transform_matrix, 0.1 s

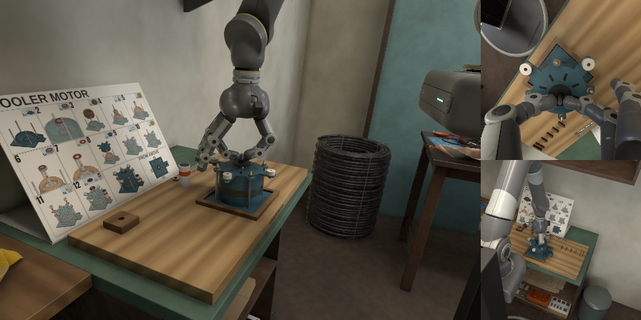R 513 -37 132, 0 0 -100, 86 51 0, 9, tips 0 -18 158, 30 96 176, 0 14 160, -30 96 176. Camera 305 635 379, 28 -90 -34, -95 -32 6
matrix: -0.510 0.860 0.001 0.513 0.860 0.510 -0.003 -0.037 -0.003 -0.001 -1.000 0.132; gripper: 0.009; thumb: 0.000 -0.018 0.158; index: 0.030 0.096 0.176; middle: 0.000 0.014 0.160; ring: -0.030 0.096 0.176

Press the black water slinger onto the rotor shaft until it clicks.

matrix: -0.511 0.860 0.000 0.513 0.860 0.511 -0.002 -0.037 -0.002 -0.002 -1.000 0.132; gripper: 0.000; thumb: 0.000 -0.018 0.157; index: 0.030 0.095 0.176; middle: 0.000 0.013 0.160
